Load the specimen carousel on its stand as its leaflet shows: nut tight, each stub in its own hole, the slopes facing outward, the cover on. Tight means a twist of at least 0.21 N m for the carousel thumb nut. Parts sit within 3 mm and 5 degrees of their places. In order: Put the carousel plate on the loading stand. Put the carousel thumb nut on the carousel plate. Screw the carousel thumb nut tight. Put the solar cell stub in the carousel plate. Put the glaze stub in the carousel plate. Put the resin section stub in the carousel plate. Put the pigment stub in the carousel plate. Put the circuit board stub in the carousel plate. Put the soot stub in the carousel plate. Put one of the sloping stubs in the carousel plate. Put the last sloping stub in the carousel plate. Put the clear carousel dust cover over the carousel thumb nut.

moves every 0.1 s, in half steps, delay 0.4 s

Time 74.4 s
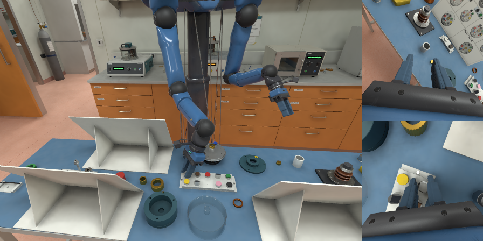C531 R499660394466593485461500592023e492595477 L623617442529570435423476440040e577603549

R526454541500490500500
R539454560500484500500
R546460570500482500500
R550466576502480501500
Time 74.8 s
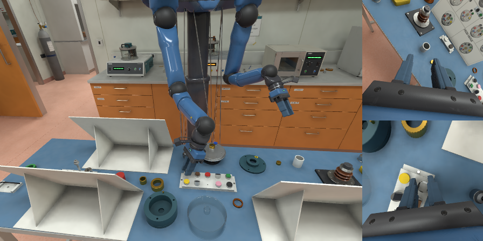C531 R499656395466593485460500592023e492596478 L623617442529570435423476440040e577603549

R551470577502476501500
R554476576500476500500
R554482576500478500500
R551492577503480500500
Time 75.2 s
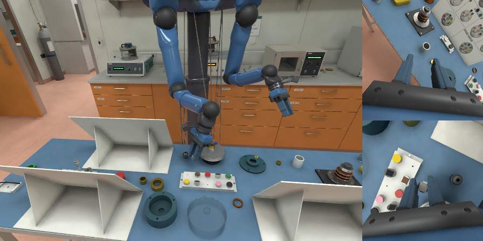C531 R510646411468593480447501585023e491601492 L623617442529570435423476440040e577603549

R548504571503482500500
R534518550500488500500
R519528528500494500500
R508528512
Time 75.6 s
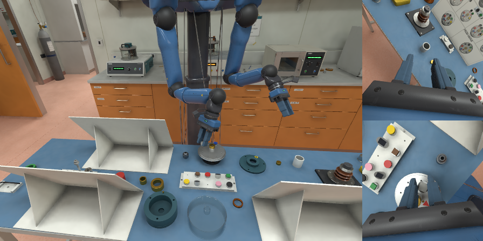C531 R520642425472592475435501576023e489603501 L623617442529570435423476440040e577603549

R503524502
R500514500
hold
hold
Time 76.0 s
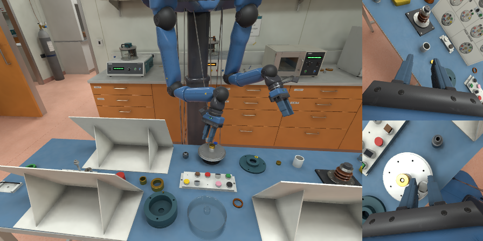C531 R527646435473593473429500571023e487604507 L623617442529570435423476440040e577603549

R502506501
R500512500
R500516500500498500500
R500516500
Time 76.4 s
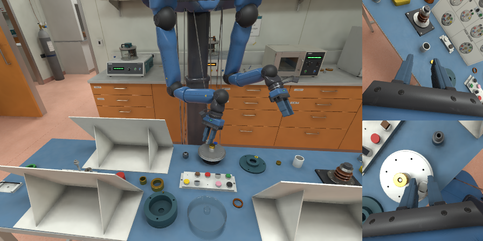C531 R527648435474593473429500571023e486604507 L623617442529570435423476440040e577603549

hold
R500504500501500498500
hold
hold
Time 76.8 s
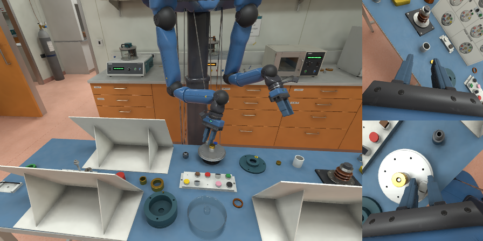C531 R527651435474592473429500570023e486604508 L623617442529570435423476440040e577603549

R500502500500500500514
R500502500500500500509
hold
hold
hold
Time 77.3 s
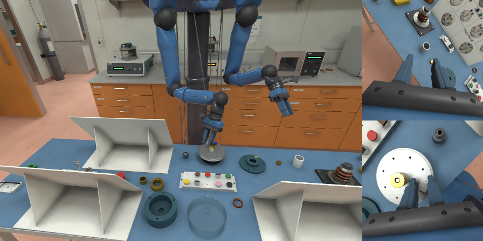C531 R527651435474593473429500570023e486604508 L623617442529570435423476440040e577603549

hold
hold
R500500500
R500490500
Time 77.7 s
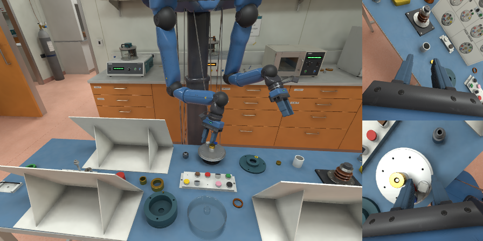C531 R527652435474593473429500570032e486604508 L623617442529570435423476440040e577603549

R500474500
R500456487500496500503
R496444466497488500500
R494452437492478501500
R491482408489468504496
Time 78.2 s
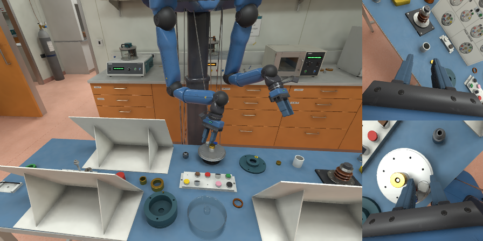C531 R527649435474593473429501570032e486604508 L623617442529570435423476440040e577603549

R490512394487462507500
R489526392485460509500
R490536397485462509500
R491542403485466509500
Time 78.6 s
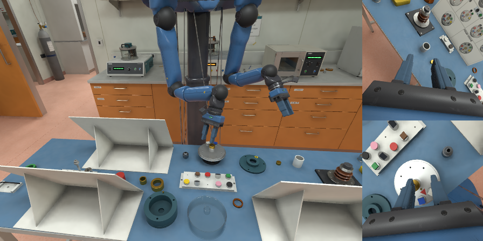C531 R525641422478591465418502558035e489604503 L623617442529570435423476440040e577603549

R491540418488474506500
R494536444492484504500
R498526468494490501500
R499512489497496500500
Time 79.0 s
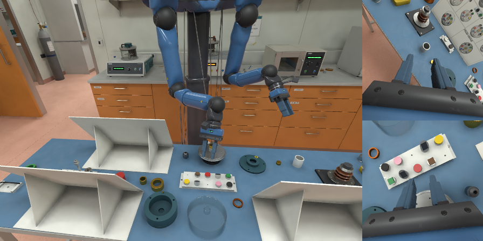C531 R523648399484585451405501532030e491602496 L623617442529570435423476440040e577603549

hold
hold
hold
R500512500
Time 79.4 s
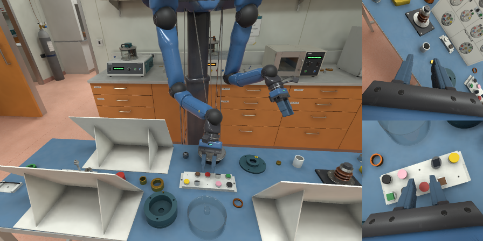C531 R522654390487583446403500524030e491601492 L623617442529570435423476440040e577603549

R500524500
R500526500
R502524501
R502514501
